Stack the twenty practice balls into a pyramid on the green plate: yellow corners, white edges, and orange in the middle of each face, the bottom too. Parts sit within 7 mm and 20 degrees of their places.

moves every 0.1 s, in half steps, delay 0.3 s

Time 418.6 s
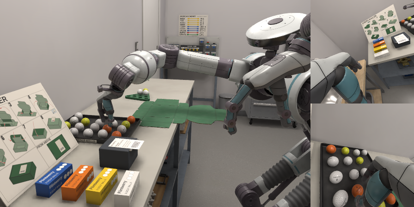C515 R442605548500600501441499581030t521524653i522593655m508554592e514539625 L559552401499600500598501519119t521514652i530370654m506370654e665574379

R500540500t500501500i500499500
R500544502t500504500i500495500
R500528500t500508500i501492500
R500512500t500510500i501490500
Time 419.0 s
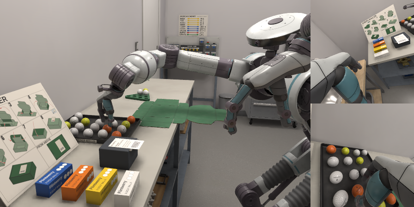C515 R442606548500600500441500581030t521524653i522593655m508554592e514540626 L560552401499600500598501519119t521514652i530370654m506370654e665574379

Rt500501500i500498500
Rt501504499i501495499m500500498
R500500500t501508498i501491497m500499496
R500488500i501491498
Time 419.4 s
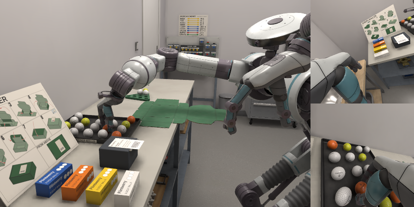C515 R442612548500600500441500581022t521529653i522587655m508554592e514544626 L559552402499600500598501519119t521514652i530370654m506370654e665574379

R502472504t501510498i501490498m500500496
R504450520500498500500m500500496e510470523
R508438545500496500500m500500496e518464546
R511438573500494500500m500500496e527466575
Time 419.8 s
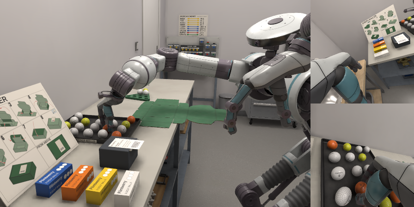C515 R442612548500600500441500581021t521529653i523586654m508553589e514543626 L559553402499600500598501519119t521514652i530370654m506370654e665575379

R515452596500492500500e535480598
R518466608498492500500m500500496e542482606
R520476612500492498500
R520482612500492498500
